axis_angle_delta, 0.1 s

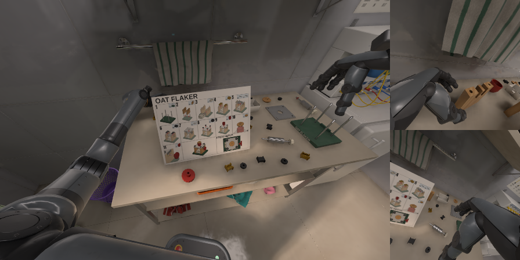R 499 -296 355, 0 0 -100, 100 0 0, 96, tips 17 -13 122, 29 106 123, 6 107 125, -18 107 121. L 740 241 91, 12 -81 -57, -97 -22 11, 54, tips 17 -12 124, 27 -82 125, 6 -82 124, -13 -40 67. Base. Camera 129 13 561, 68 11 -73, 16 -99 0

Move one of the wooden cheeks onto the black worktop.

right position: 0.0 0.0 0.0
left position: 0.4 -0.7 -0.1; rotation: -0.63 -0.11 0.77 0.3; gripper: 5.1; thumb: 0.0 -0.3 0.0; index: 0.0 0.2 0.0; middle: 0.0 0.2 0.0; ring: 0.0 0.0 0.0
base: 0.0 0.0 0.0
